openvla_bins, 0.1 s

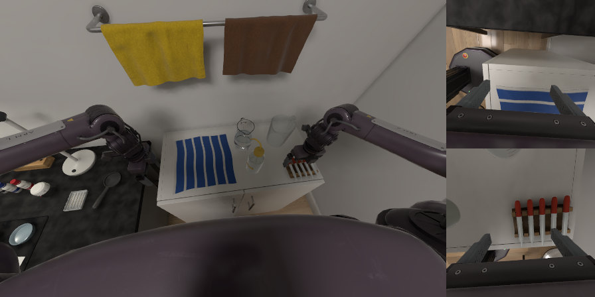R 341 65 681, 0 54 84, 99 -12 8, 110. L -300 89 621, 0 54 84, -11 -84 54, 110. Base. Camera 1044, 0 -54 -84

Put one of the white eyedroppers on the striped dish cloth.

128 130 130 128 128 128 162 128 128 128 128 128 128 255 128 128 128
